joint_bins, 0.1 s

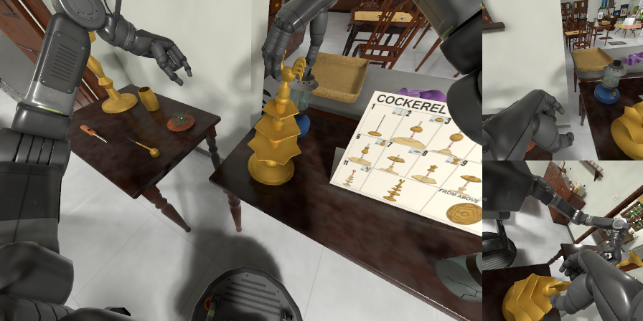R joints 121 5 -75 39 129 -106 -68, 540 -5 351, 0 0 -100, -48 88 1, 47, tips 15 16 125, 21 78 126, 4 78 125, -13 78 122, -27 80 109. L joints 91 51 -42 79 86 -83 29, 613 294 293, -3 -50 -87, -100 7 0, 24, tips 15 -19 125, 15 -74 126, 6 -43 74, -10 -41 66, -21 -39 59. Torso joints 168. Base. Camera 168 20 501, 61 16 -78, 21 -98 -4

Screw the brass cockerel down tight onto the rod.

128 127 129 125 128 125 124 124 128 128 128 128 128 128 128 128 128 128 128 128 128 128 128 128 128 128 128 128 128 128 65 128 128 128 128 128 128 128 128 128 128 128 128 128 128 128 128 128 128 128
